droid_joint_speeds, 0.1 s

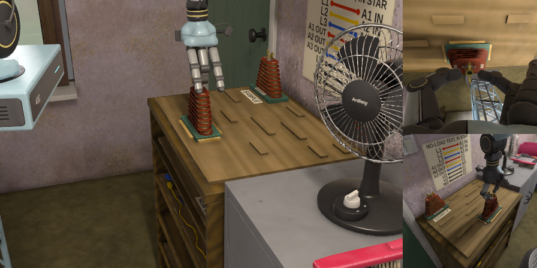R joints -76 46 -48 114 45 43 81, 528 359 166, 1 -5 -100, 16 -99 6, 32, tips 0 -29 158, 30 124 158, 0 27 160, -30 124 158. Torso joints 646. Camera 443 -1026 642, 6 90 -42, 100 -7 -1

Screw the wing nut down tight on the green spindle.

[-0.04, -0.05, -0.05, 0.00, -0.06, 0.04, 0.04, 0.79, 0.000, 0.000, 0.000, 0.000, 0.000, 0.000, 0.000, 0.000, 0.000, 0.000, 0.000, 0.000, 0.000]
